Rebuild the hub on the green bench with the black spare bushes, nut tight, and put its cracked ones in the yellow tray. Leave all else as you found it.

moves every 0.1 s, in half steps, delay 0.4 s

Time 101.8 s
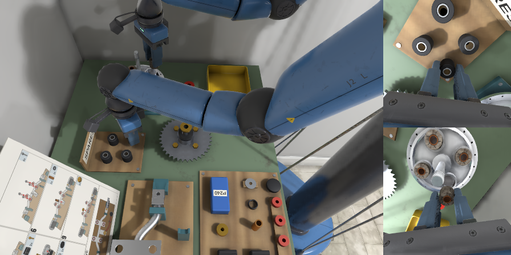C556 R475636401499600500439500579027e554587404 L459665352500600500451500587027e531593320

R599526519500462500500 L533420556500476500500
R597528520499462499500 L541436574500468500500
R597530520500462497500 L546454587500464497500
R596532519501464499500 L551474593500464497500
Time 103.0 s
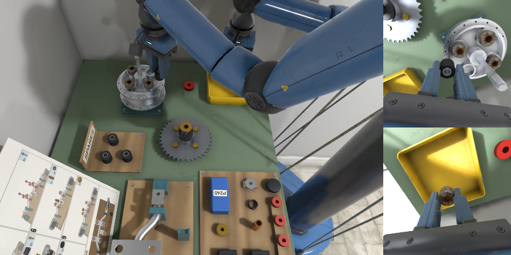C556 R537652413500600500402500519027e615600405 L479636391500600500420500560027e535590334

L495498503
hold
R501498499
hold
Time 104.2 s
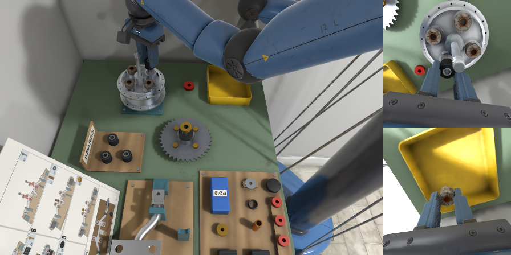C556 R540658414500600500401500517027e619599404 L470637401502600498420503560027e526581345

L500508500499500499500
L497504503
L495502506501500501500
L496502504506500505500
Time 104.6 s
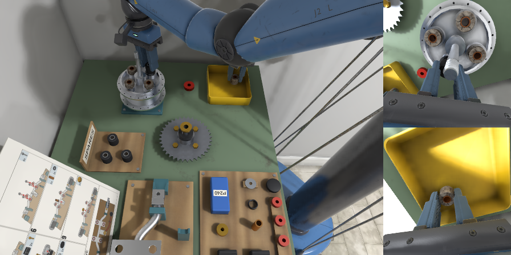C556 R540666414500600500401500517028e619600404 L470642401510599490421514559027e521575350

L499502501511500512500
L501502499514500515500
L503500497515500513500
L503500497509500508500
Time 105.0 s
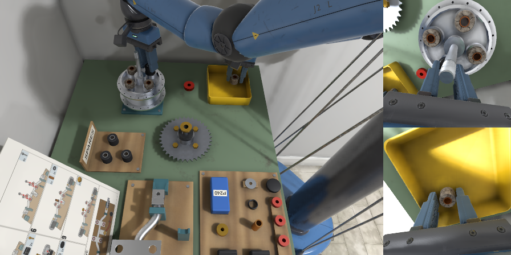C556 R540666414500600500401500516034e619600404 L470642401510599490421514559027e520574351

hold
hold
L500506500
L500514500
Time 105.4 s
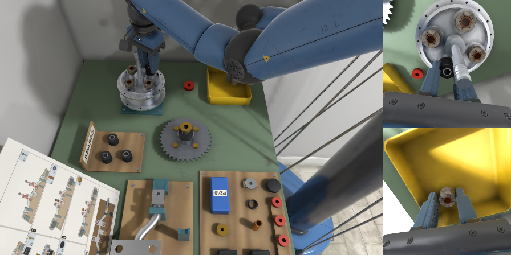C556 R540666414500600500401500517034e619600404 L470643401500600500420500560027e526582345

L501522499
L501532499
L501538499
L503540497
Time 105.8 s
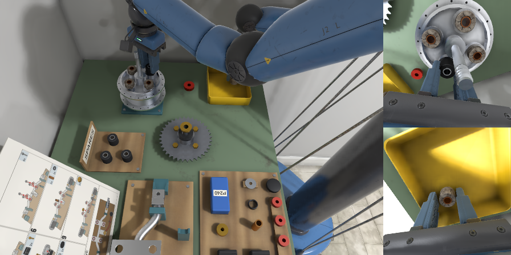C556 R540666414500600500401500517034e619599404 L470643401500600500420500560027e527582344

L503542497
L503536497
L501522496
L501510499
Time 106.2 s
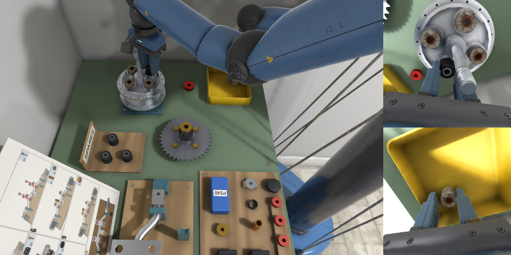C556 R541666414500600500401500516034e619599404 L471644401499600501420499560027e527582344

L501504499
L501498499
hold
hold
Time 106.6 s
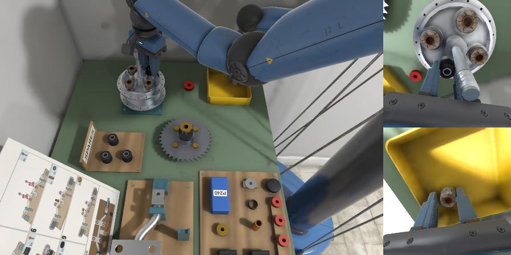C556 R541666414500600500401500517034e619600404 L471645401499600501420499560027e527582344

hold
hold
R500500500 L501498499499500499511
L501500499
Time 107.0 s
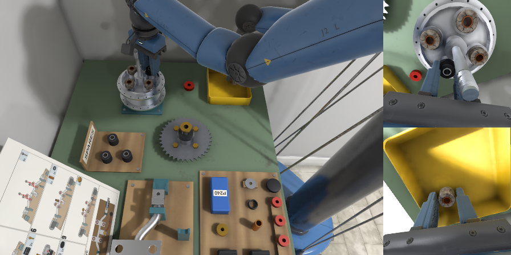C556 R540666414500600500401500517034e619600404 L471645401499600500420499560027e527583344

hold
R500498500
R500484500500498500500
R500464500500494500500
R494438500500488500500 L500496500
R483418498500484500504 L500490500
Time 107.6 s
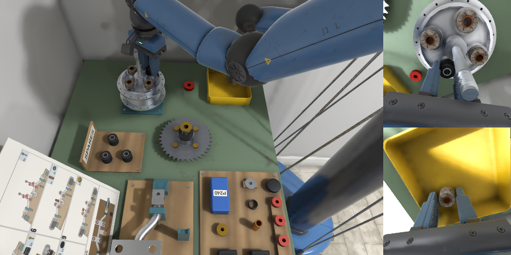C556 R540666414500600500401500517034e619600404 L471645401500600500420500560034e527582344

R456422495500480500500 L500474500
R429438495500476500500 L497460503
R408458495500472500500 L487458515
R398472494499470499500 L475466528
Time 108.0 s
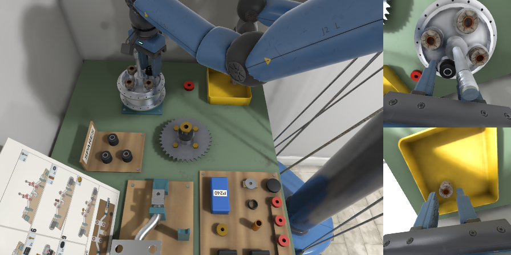C556 R539656414500600500401500510034e619600404 L471645401500600500420500560038e527582344

R396478496499468499500 L452482535
R396478496500468500500 L431494529
R396478496500468500500 L419498495
R396476493500470500500 L421498453
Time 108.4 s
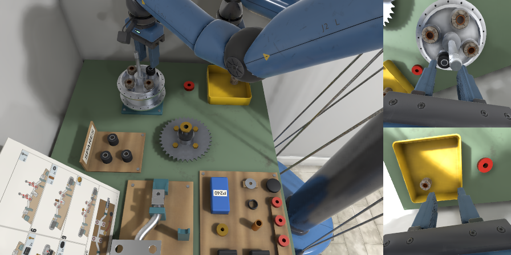C556 R523644413500600500400500491038e604601406 L469636403500600500420500560038e526581345

R398478492501470501500 L439500418501498501500
R396482490500472503500 L462500399501492501500
R398486492499474501500 L483502390500476500500
R398490492500478500500 L495506391500458500500
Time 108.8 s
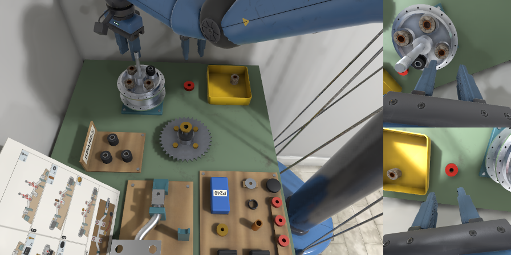C556 R500639413501600500406501467038e580598407 L454635405500600499420501560038e514568352

R398494482501482501500 L500518395500444500500
R406498470500488503500 L499534400500438500500
R427502459499494501500 L499552408499438499500
R449510452 L501566415499440499500
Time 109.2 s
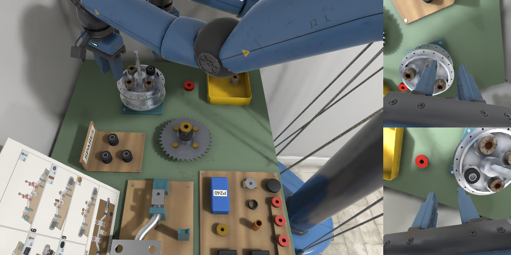C556 R477636411501600500415501448038e559590408 L446635383500600500413500549038e512574341

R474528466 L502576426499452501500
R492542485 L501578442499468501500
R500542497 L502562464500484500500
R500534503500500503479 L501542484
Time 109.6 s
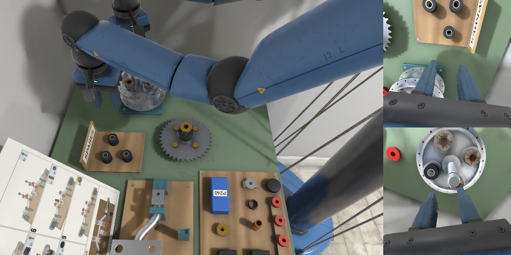C556 R459636404501600500419501441038e539575406 L446644362500600500400500505038e517583328

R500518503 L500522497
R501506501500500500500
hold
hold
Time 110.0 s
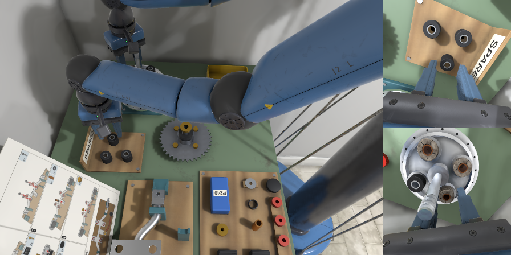C556 R456644400501600500419500442038e535570403 L446659351500600500401500484038e519586323

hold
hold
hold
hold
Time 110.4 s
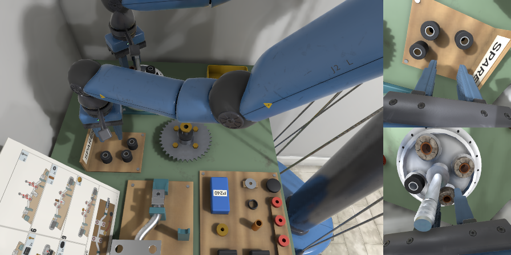C556 R456646401500600500419500442027e534570404 L446661351500600500401500484038e519586323

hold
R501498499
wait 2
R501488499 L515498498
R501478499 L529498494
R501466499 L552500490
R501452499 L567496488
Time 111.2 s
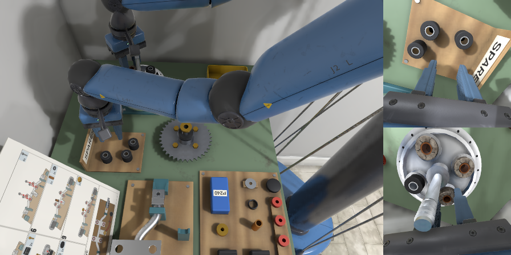C556 R456646401500600500419500442027e535570404 L445661351500600500401500484038e519586323

R501452499 L562496488
R504462498 L542498492
R506486500 L520502496
R499500501 L503502500
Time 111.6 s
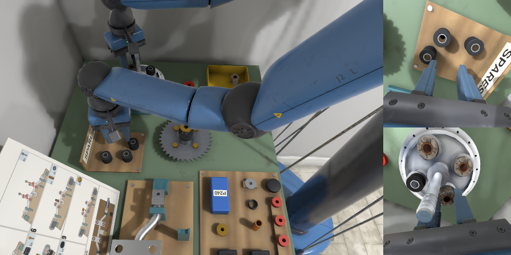C556 R456643401501600500419501442027e536571403 L453662349500600500401500484038e525590321

hold
hold
hold
hold
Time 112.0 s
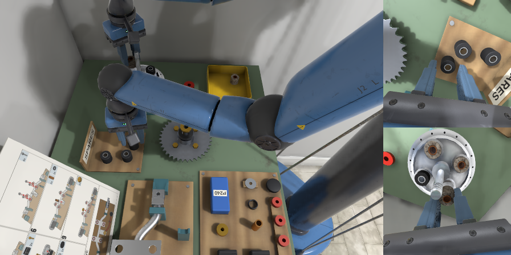C556 R457636400500600500419500441027e536572403 L461661348500600500401500484038e534594318

R504498498 L504498498
R504498498 L504498498
L503498500
hold
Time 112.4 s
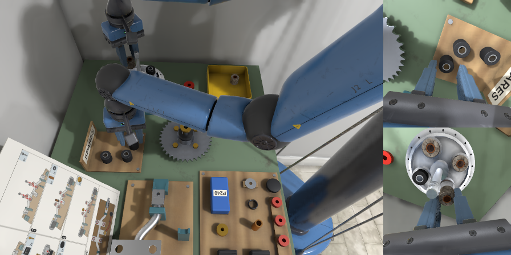C556 R456636401500600500419500442027e536572404 L460661348500600500401500484038e534594318

hold
hold
L501506499
L501514499
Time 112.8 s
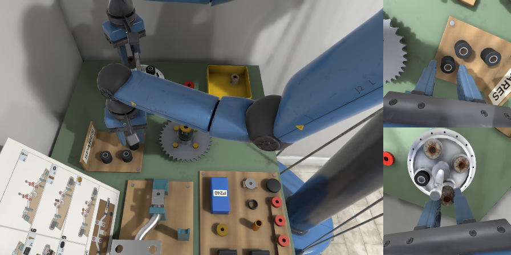C556 R457636400500600500419500442027e537573403 L461661348500600500401500484038e535595317

L500518500
L497516500
L500510500
hold
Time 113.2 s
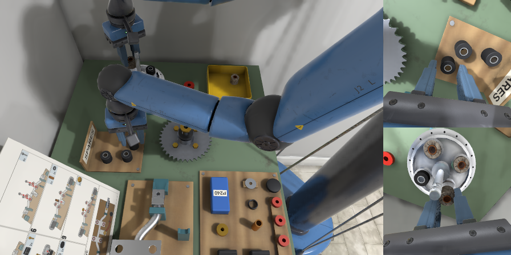C556 R457636400500600500419500442027e537573403 L461662348500600500401500484038e535595317

hold
L501500499500500500479
hold
hold
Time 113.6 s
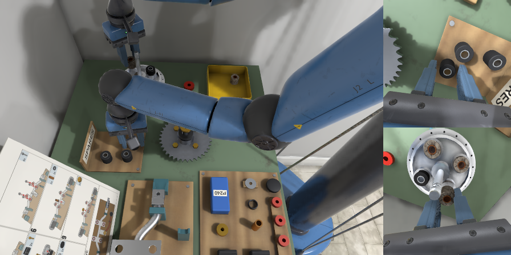C556 R457636400500600500419500442027e537573403 L461665348500600500401500484038e534594318

hold
hold
L501498501
hold
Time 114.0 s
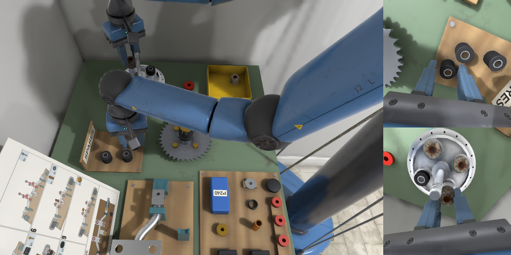C556 R457636400500600500419500442027e537572403 L461665347500600500401500484038e534594318

hold
hold
hold
L500500500
L497500500
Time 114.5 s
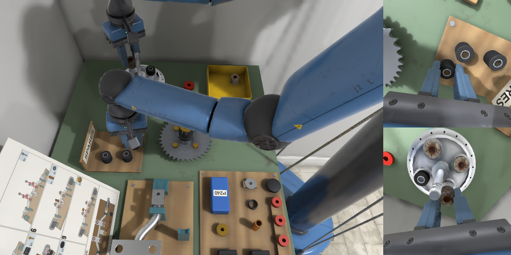C556 R457636400500600500419500442027e537573403 L461665348500600500401500484026e534594318

L497500500
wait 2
R511498512 L500486500
R527496527 L500468500
R555494538500498500500 L500440506
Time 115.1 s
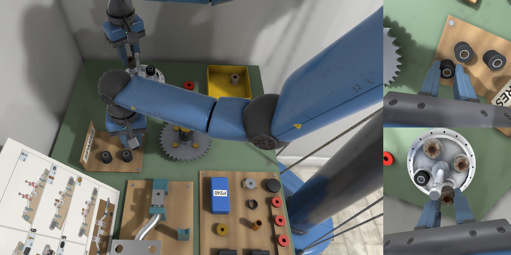C556 R457636400500600500419500442027e537572403 L461665348500600500401500484026e534594318

R580494539500494500500 L498420514499496501500
R598496523500486500500 L489418536500482500500
R606500501500478500500 L482426556499468499500
R608508490500472497500 L476436572499454499500
R607514483500468497500 L472448579500446500500
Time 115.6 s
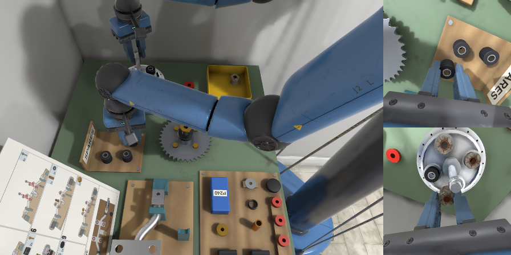C556 R463636405500600500419500441027e543579406 L460658348500600500401500484026e534594318

R605522481501464499500 L469464585500442500500
R605528481501462499500 L470476591500442500500
R605530484499462499500 L470486594501448501500
R604530486499462499500 L473492594501458501500
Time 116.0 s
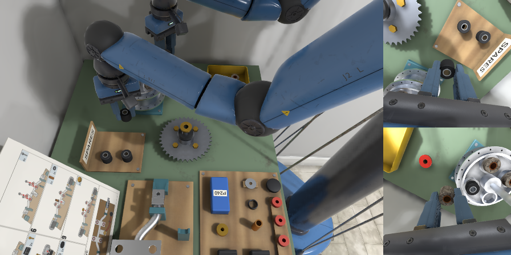C556 R482635408499600500427499432027e564592406 L458643357500600499406500467026e528590324

R603530484500464500500 L480496582501476501500
R601532486500466500500 L491496570
R599536489500470497500 L517498559501498501500
R589540491501476499500 L543498551
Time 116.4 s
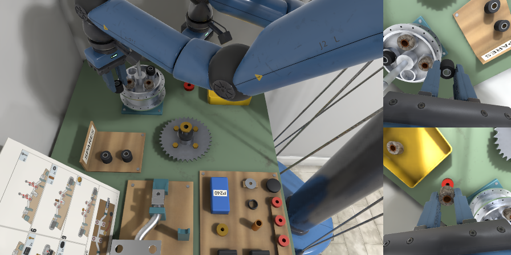C556 R508641403500600500451500413027e586600406 L450636379500600499431500427026e517580336

R568534496500484500500 L546500539
R543522500500492500500 L534500522
R518512500499496499500 L516500509
L503500503
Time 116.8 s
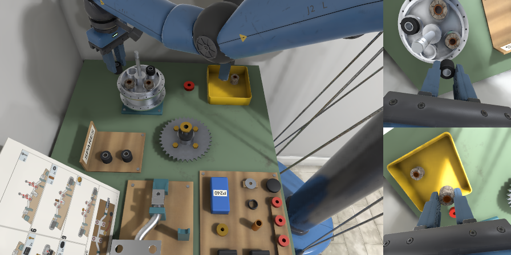C556 R530648400500600500475500403027e609601407 L449636395500600499440500420026e512570346

R497500500500500500500
hold
R500502500
R500512500 L501502499500500497500
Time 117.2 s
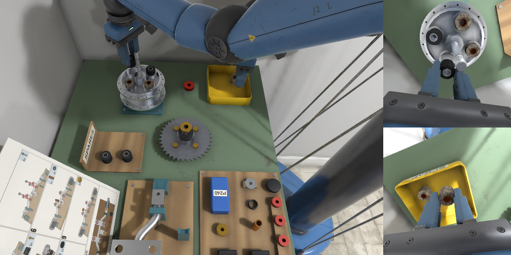C556 R541654400500600500484500401027e620599408 L457635401499600500440499420026e517573348

R500524500 L501508499503500494500
R499540501 L500516500505500488500
R497550500 L499522499505500483500
R497540500 L499520499503500484500
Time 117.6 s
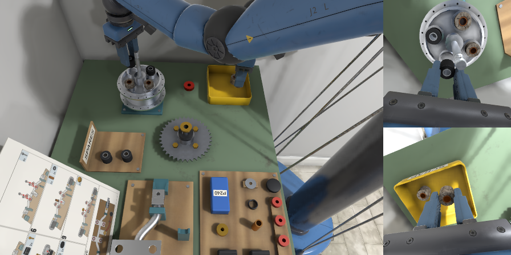C556 R540654400500600500484500401027e620599408 L456636401500600500440500420026e517573348

R500526500500500500510 L499516499504500490500
R501512499500500500507 L500512500503500494500
L501506499
L497504497
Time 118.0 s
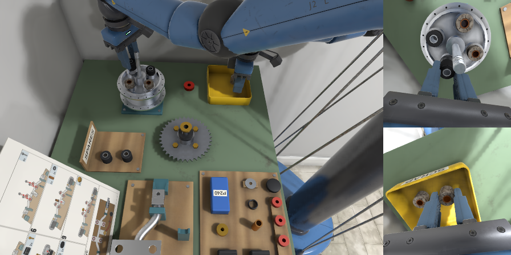C556 R540663400500600500484500401027e619599408 L457639401508600502440507420026e512569349

L494504497500500503500
L496502499498500509500
L497500500495500514500
L501500501495500517500
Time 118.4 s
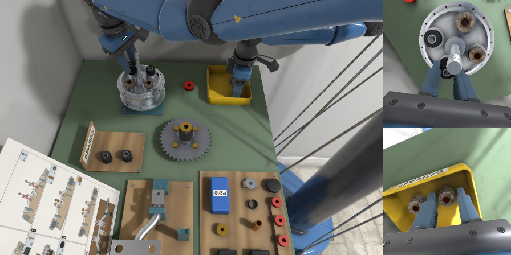C556 R540666400500600500484500401035e619600408 L456642401514599504441511420026e509564350

L503500503495500517500
L501500501498500511500
hold
hold
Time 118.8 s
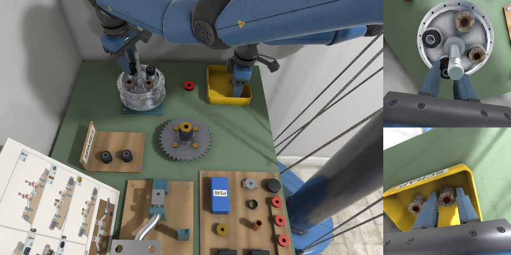C556 R540666400500600500484500401034e619600408 L456643401509600502440507420026e511567350

hold
hold
R499500501
R496500502
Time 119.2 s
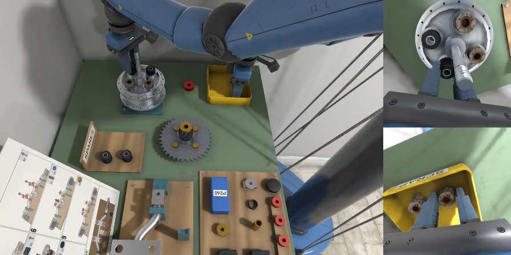C556 R540666400500600500484500401034e619600408 L457643401501600500440500420026e516572349

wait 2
R500500500
hold
L501504501
L501510501
L500518500
L501526499
L501532499
L501538499
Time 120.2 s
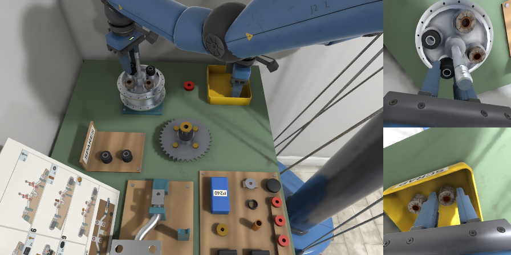C556 R539666400500600500484500401034e619600407 L457643401500600500440500420026e516572349

L503540497499500499500
hold
L501524499
L501514499
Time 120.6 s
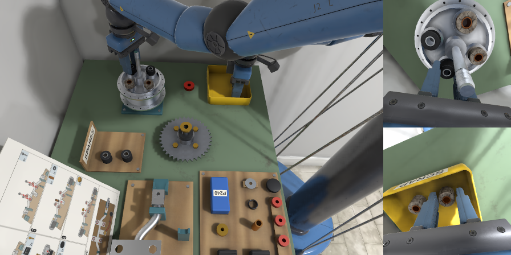C556 R540666400500600500484500401034e619600407 L457644401500600501440500420026e515571349

L501504499
L501498499
L500494500
hold
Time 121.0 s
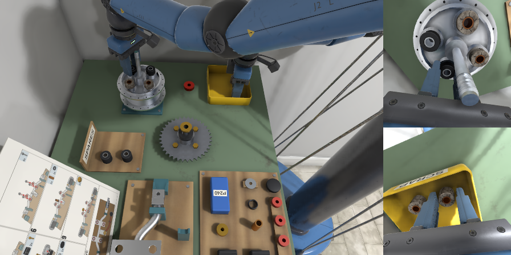C556 R540666400500600500484500401034e619600407 L457645401500600500440500420026e515571349

L500494500
hold
hold
L500496500500500500511
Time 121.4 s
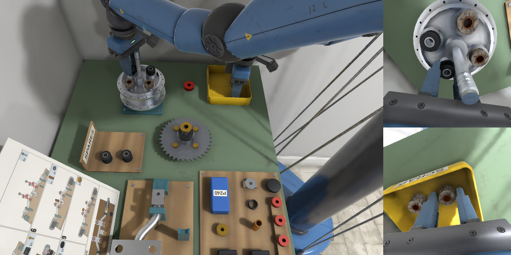C556 R539666400500600500484500401034e619600408 L457645401500600500440500420026e516572349

R501498499 L500498500
R501484499500498500500
R500464500500494500500
R493438502500488500500 L501502499
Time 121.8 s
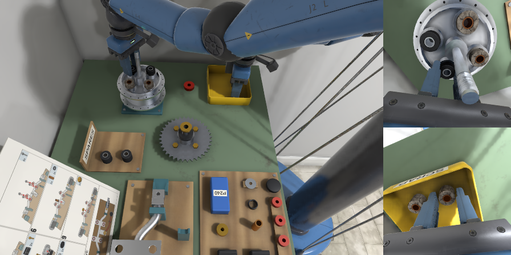C556 R539666400500600500484500401034e619600407 L457645401500600500440500420026e516572349

R482418502500484500504
R455420505500478500500 L501500499
R427436510500474500500 L501492499
R406456512500470500500 L500476500
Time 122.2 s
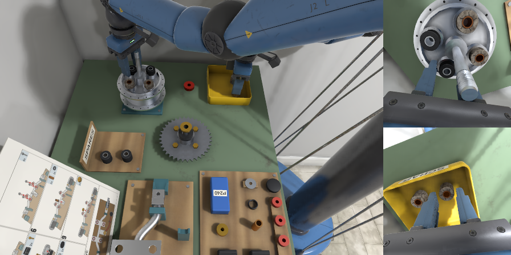C556 R539661400500600500487500401034e619600407 L457645401500600500440500420037e515571349

R397470513501468499500 L497462497
R397476513501468499500 L487456491
R397476513500468500500 L475460477
R397476513500468500500 L463476451500498500500
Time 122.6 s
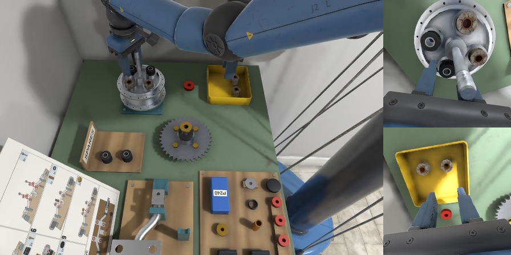C556 R528645402500600500505500400038e609601406 L457644401500600500440500420037e516572349

R397476513501468501500 L462494423500492500500
R397480513500470503500 L481502405500480500500
R394484513499472501500 L501504397500468500500
R396488511500476500500 L515510396500460500500
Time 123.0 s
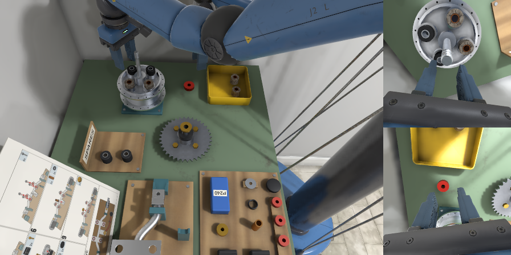C556 R505640405501600500530500404038e585599406 L453635397500600500440500420037e515572347

R397492510501480501500 L521518398500452500500
R395496503500486503500 L521532401499448499500
R396498493500492503500 L519544407499450499500
R409500472 L518548417499456499500
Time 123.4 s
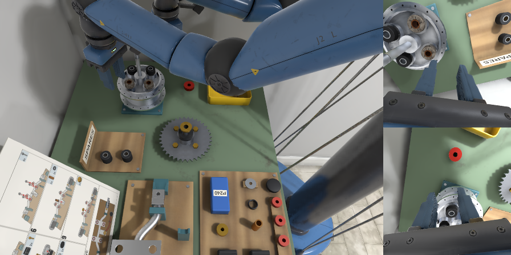C556 R484636408501600500548499412038e563592407 L449635379500600500452500412037e517580336

R424500456 L516548425499462501500
R450500439 L514550430499468501500
R477498423 L516560431500474500500
R507502423500500500500 L513560447500482500500
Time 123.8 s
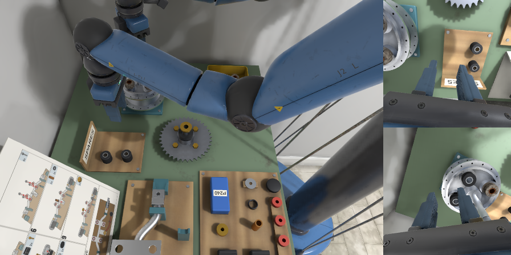C556 R459635408500600500558500419038e541577407 L454643355501600500491501400037e525589323

R535504437 L507548471
R540518461 L502528491
R526538483 L503512500
R508544497 L501502501
